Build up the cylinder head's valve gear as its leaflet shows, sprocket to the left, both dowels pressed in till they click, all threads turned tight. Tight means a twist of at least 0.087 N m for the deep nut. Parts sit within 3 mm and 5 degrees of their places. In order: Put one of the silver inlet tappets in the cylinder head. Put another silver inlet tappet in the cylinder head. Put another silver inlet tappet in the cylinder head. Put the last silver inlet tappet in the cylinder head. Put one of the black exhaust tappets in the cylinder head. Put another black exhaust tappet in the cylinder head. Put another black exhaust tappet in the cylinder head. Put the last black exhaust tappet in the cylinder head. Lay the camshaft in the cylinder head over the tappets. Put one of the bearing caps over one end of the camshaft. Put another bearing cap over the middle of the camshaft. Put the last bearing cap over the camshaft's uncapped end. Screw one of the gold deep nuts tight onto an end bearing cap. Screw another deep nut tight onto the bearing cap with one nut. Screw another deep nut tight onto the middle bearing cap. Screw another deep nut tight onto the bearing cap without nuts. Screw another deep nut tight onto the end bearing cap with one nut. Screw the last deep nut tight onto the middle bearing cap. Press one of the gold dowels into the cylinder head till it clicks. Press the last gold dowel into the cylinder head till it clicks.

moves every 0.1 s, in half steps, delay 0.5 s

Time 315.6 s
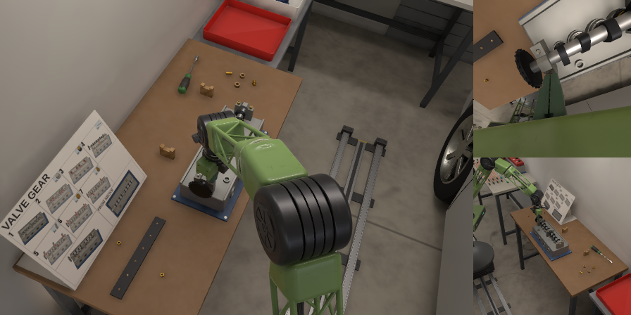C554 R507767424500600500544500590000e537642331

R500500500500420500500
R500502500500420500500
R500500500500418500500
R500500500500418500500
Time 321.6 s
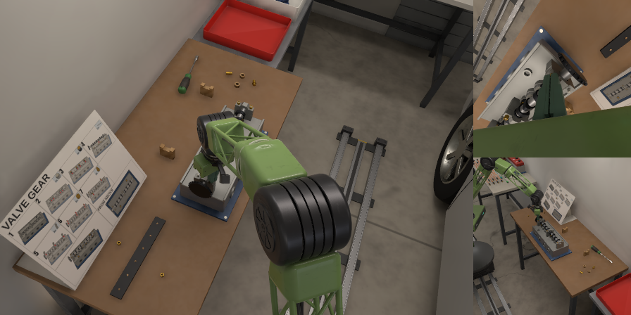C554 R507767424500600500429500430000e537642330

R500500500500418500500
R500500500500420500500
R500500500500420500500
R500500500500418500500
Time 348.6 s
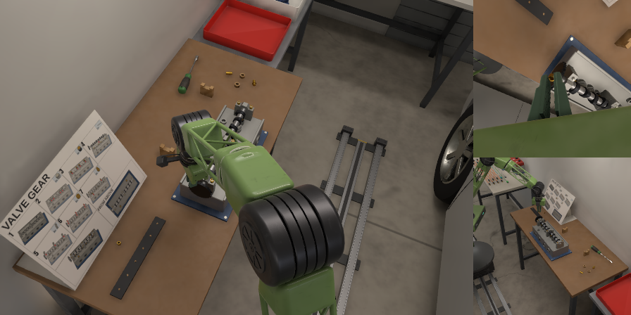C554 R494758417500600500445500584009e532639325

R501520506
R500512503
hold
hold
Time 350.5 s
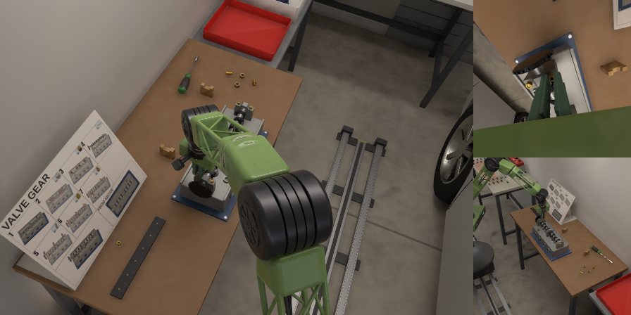C554 R497767428500600500415500552009e531646334

R501504498498582499500
R501504498500582500500
R500504497500582500500
R500504497498582499500
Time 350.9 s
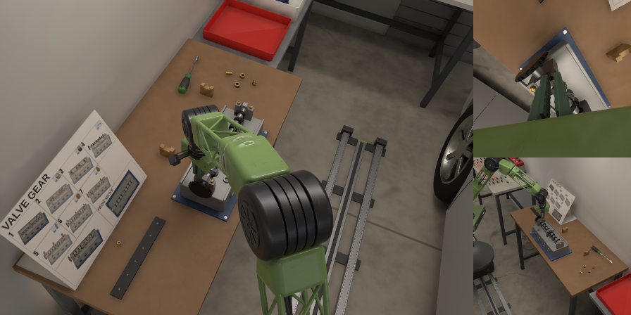C554 R497767428499600500441499581009e532646334

R500504497498582499500
R501504498500582500500
R501504498500582500500
R500504497500582500500
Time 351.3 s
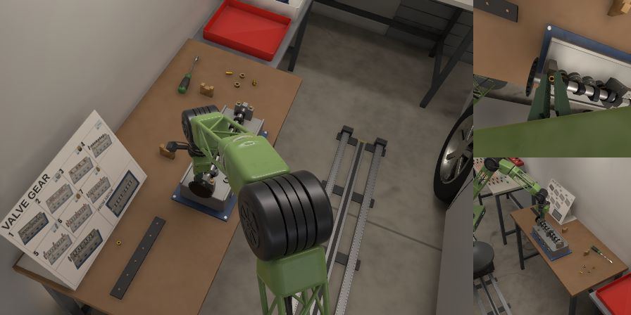C554 R497767428500600500499500600009e532645334

R500504497500582500500
R500504497499582502500
R500502497499582502500
R500502497498582499500
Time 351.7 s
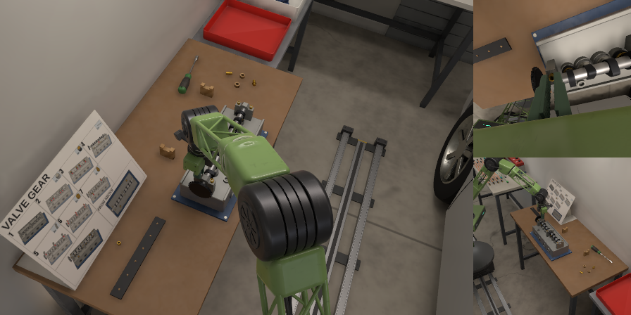C554 R497767428500600500556500583009e531645334

R501502498498582499500
R500502497499582502500
R498502499500582500500
R501502498500582500500
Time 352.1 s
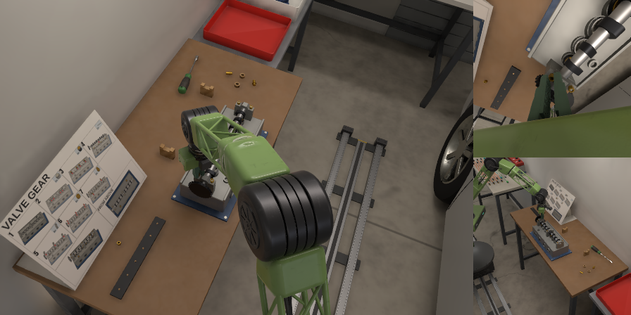C554 R497767428500600501594500535009e531645334

R501502498500582500500
R501502498500582500500
R500502500500582500500
R501502498499582502500
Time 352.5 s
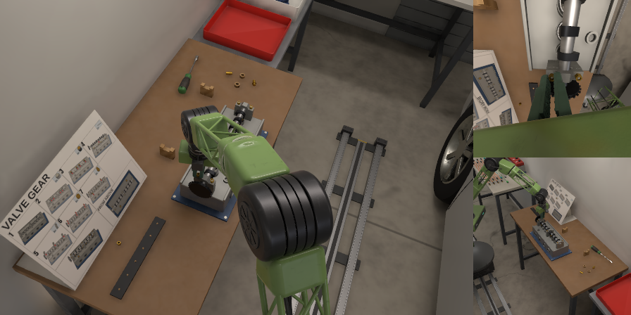C554 R497767428500600500597500475009e531645334

R501502498498582499500
R501502498498582499500
R501502498500582500500
R501502498500582500500
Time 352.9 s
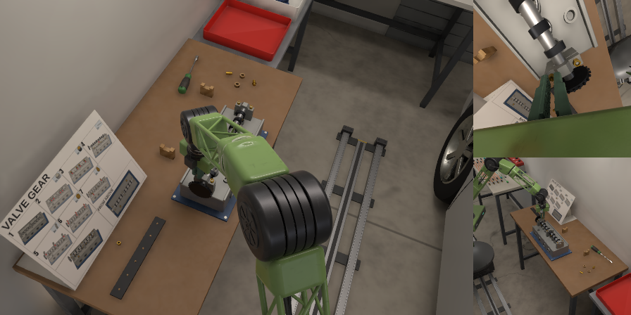C554 R497767428500600501565501424009e531645334

R501502498500582500500
R501502498500582500500
R501502498498582499500
R501502498497582500500
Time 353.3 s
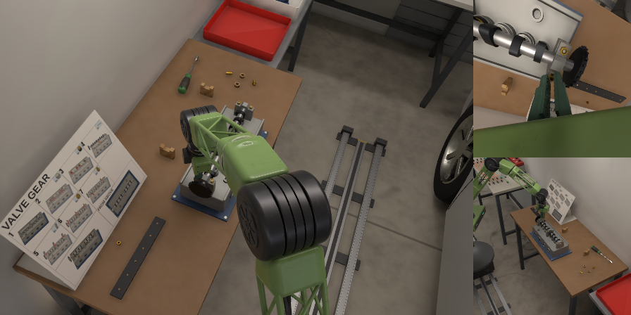C554 R496767428500600500510500400009e531646334

R501502498500582500500
R501502498500572500510
R501500498500542500508
hold
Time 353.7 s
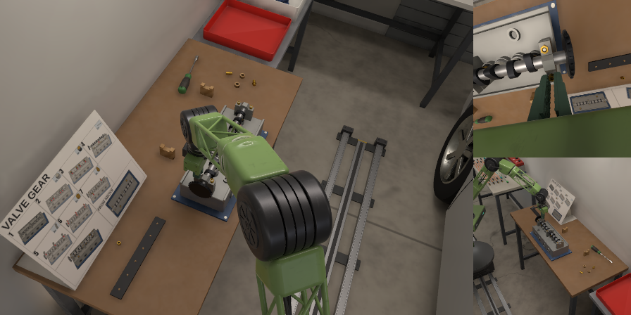C554 R497767428500600500451500413009e531646334

hold
R500500500
hold
hold
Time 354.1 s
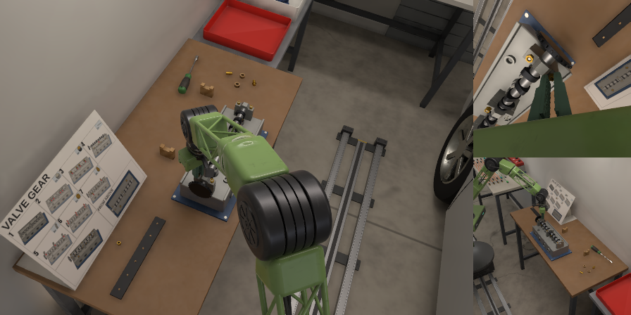C554 R497767428500600500416500446016e531646334

hold
hold
R500494500
R502488501500496500500
R502490501500466500500
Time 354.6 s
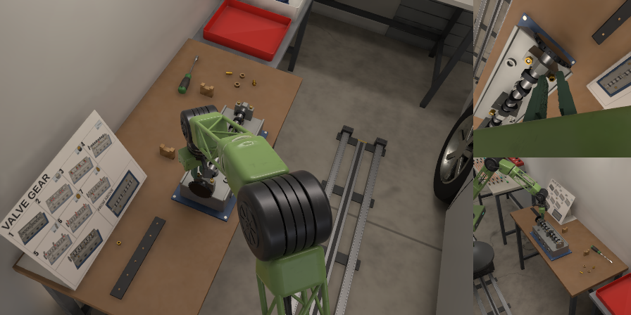C554 R497767428500600500416500446017e531646334

R499498502500434500500
R499500502500420500483
R500500500500418500500
R500500500500418500500
R500502500500418500500
R500500500500420500500
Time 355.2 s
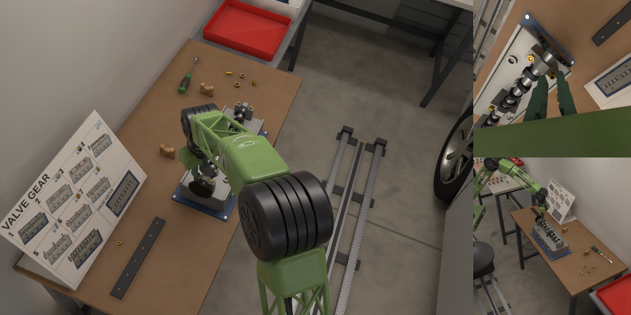C554 R497765428500600500426500432017e531645334

R500500500500420500500
R500500500500418500500
R500500500500418500500
R500500500500418500500
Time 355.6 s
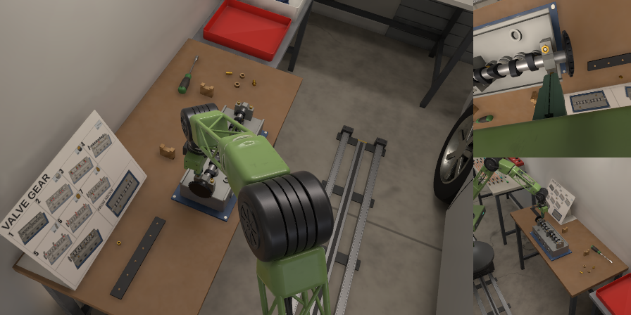C554 R497766428500600500479500402000e531645334

R500500500500418500500
R500502500500418500500
R500500500500418500500
R500500500500418500500
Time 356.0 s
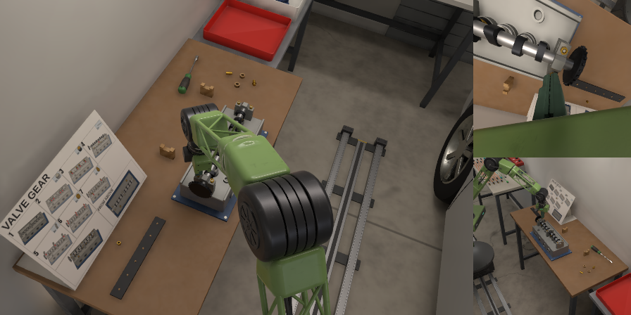C554 R497766428500600500540500408000e531645334

R500500500500418500500
R500502500500418500500
R500502500500418500500
R500500500500418500500
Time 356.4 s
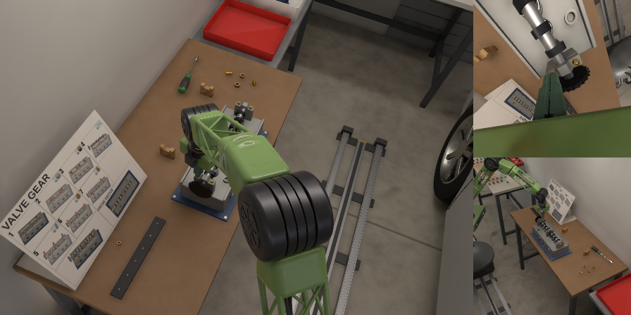C554 R497766428500600500586500448000e532645334

R500500500500418500500
R500500500500418500500
R500500500500418500500
R500500500501418498500
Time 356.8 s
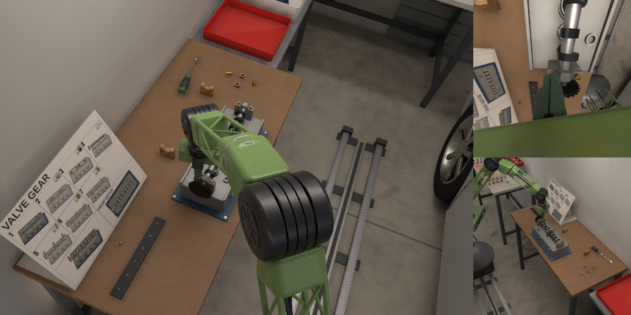C554 R497766428500600500600500508000e532645334

R500500500501420498500
R500500500500420500500
R500500500500418500500
R500502500500418500500
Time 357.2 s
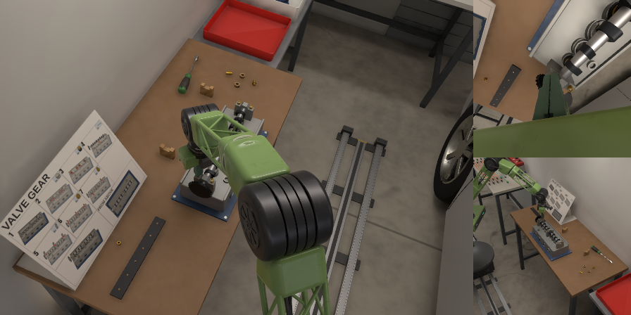C554 R497766428500600500576500564000e532645334

R500500500500418500500
R500500500500418500500
R500500500500418500500
R500502500500418500500
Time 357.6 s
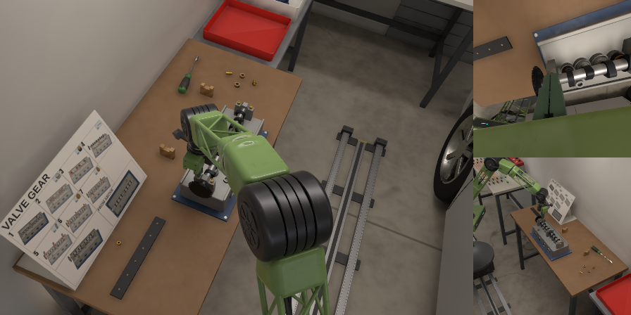C554 R497766428500600500525500597000e531645334

R500502500500418500500
R500500500500418500500
R500500500500418500500
R500500500500418500500
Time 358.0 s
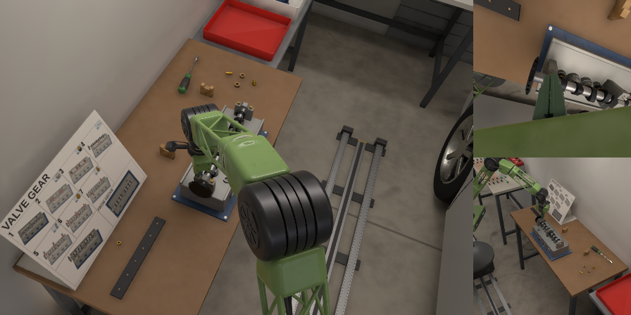C554 R497766428500600500464500593000e531645334

R500500500500418500500
R500500500500418500500
R500502500500430500500
R500506500500460500500
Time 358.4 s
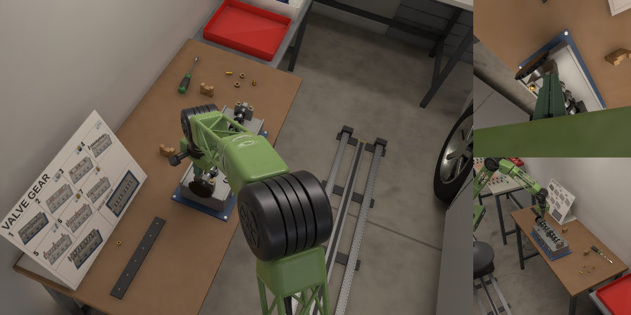C554 R497766428500600500416500555000e531646334

R500510500500498500500
R500508500500540500500
R500504500500570500500
R500506500500582500500
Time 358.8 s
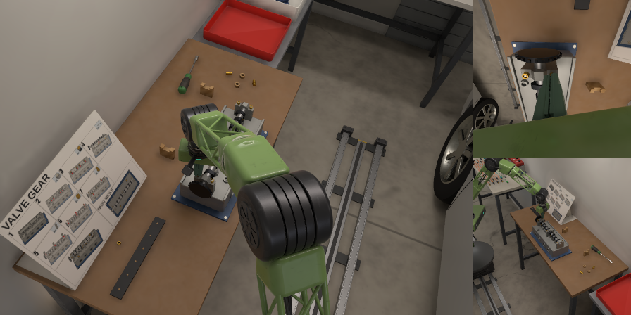C554 R497766428500600500400500497000e531646334

R500506500500584500500
R500506500500584500500
R500506500500584500500
R500508500500584500500
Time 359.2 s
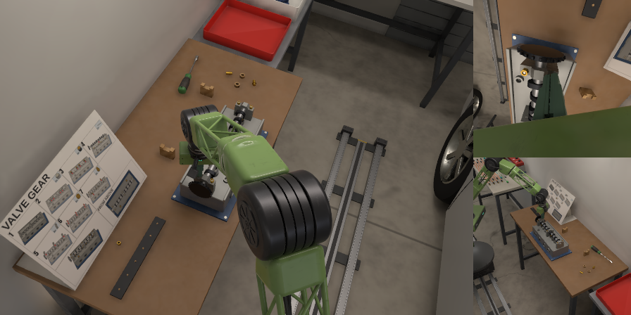C554 R497767428500600500401500514000e531646334

R500508500500584500500
R500508500500584500500
R500508500500584500500
R497510500499582502500
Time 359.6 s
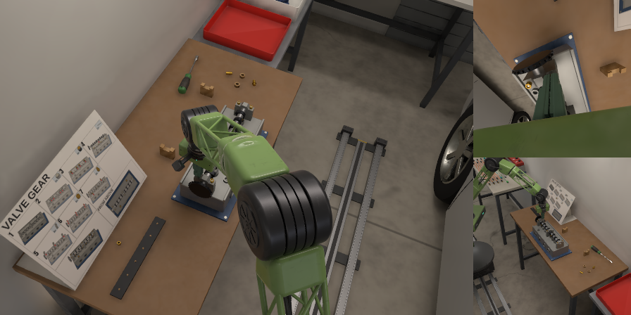C554 R497767428500600500422500563000e531646334

R497510500499582502500
R499510502498584499500
R499510502500584500500
R499510502500584500500
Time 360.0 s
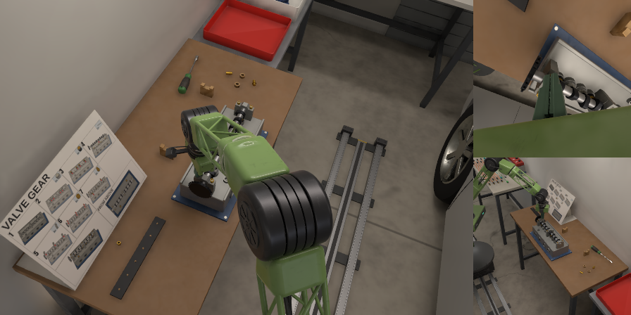C554 R497767428500600501473499596000e531646334

R499510502500584500500
R499510502500584500500
R499510502500584500500
R499510502500584500500
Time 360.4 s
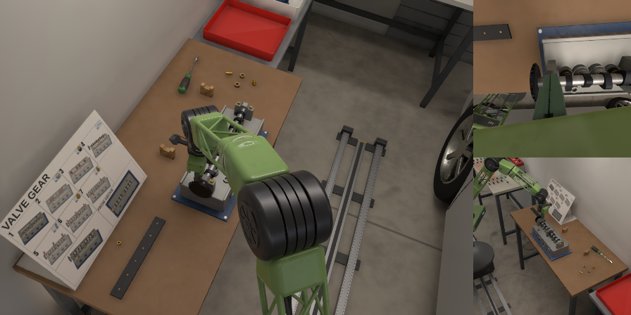C554 R497767428500600500534500594000e531646334

R499510502500584500500
R499510502500584500500
R499510502500584500500
R499510502500584500500
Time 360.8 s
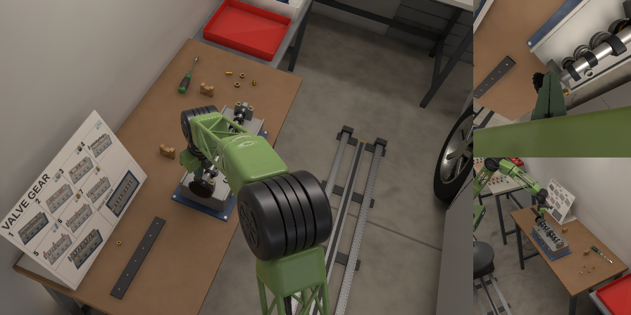C554 R497767428500600500582500557000e531646334

R499510502500584500500
R499510502500584500500
R499510502500584500500
R500510503500584500500
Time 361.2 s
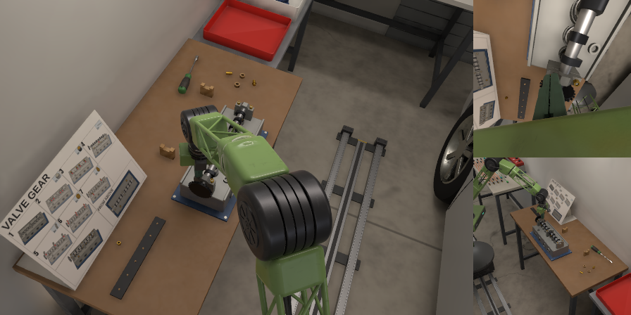C554 R497767428500600500600500498000e531646334

R500510503500584500500
R500510503500584500500
R500510503500584500500
R500510503500584500500
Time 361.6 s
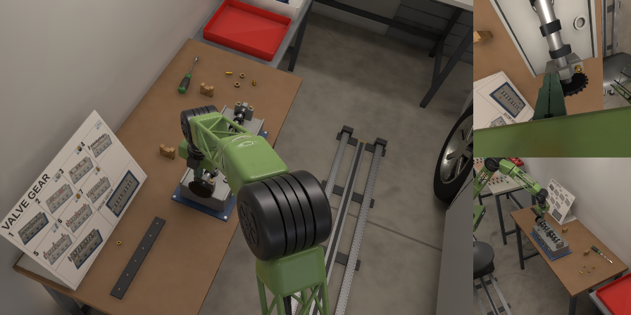C554 R497767428500600500580500441000e531646334

R500510503501584498500
R500510503501584498500
R500510503500584500500
R502510501500584500500
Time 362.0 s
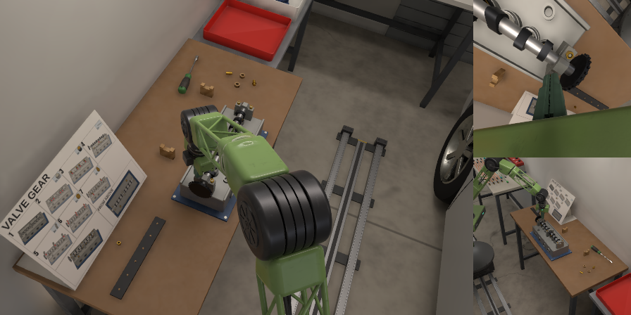C554 R497767428500600499523500403000e531646334

R502510501500584500500
R502510501500582500500
R502510501500568500500
R502510501500536500500
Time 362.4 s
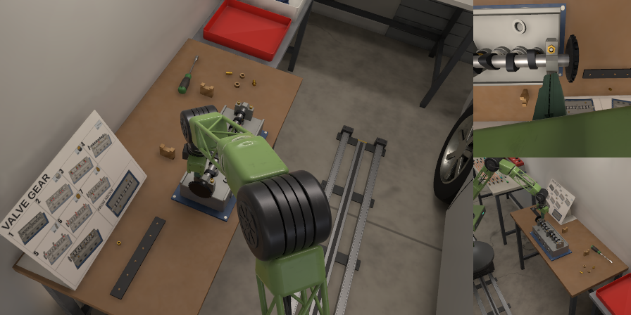C554 R497767428500600500470500405000e531646334

hold
hold
R500502500
R500496500498496499500
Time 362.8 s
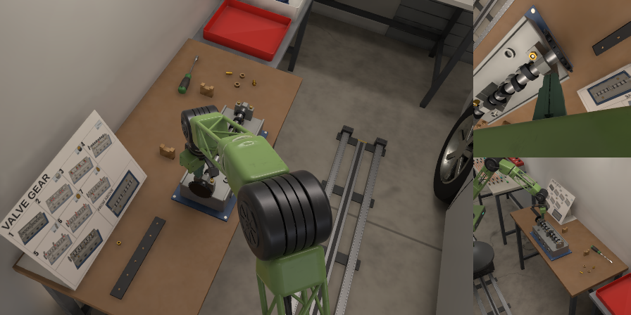C554 R497767428500600500421500438000e531646334

R502494501500468500500
R502496501500436500500
R500500500501420498500
R497502500500418500500
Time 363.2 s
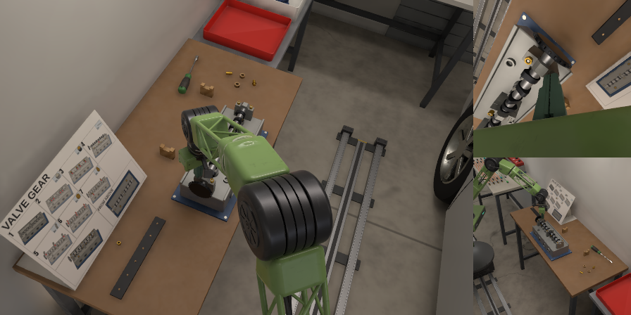C554 R497767428499600500416500446000e531646334

R500500500500418500500
R502500501500418500500
R500500500500418500500
R500500500500418500500
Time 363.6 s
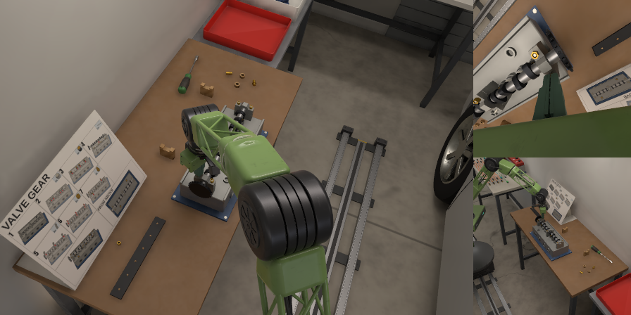C554 R497767428500600500444500417000e531646334

R500500500500418500500
R500500500500418500500
R500500500500418500500
R500500500500418500500
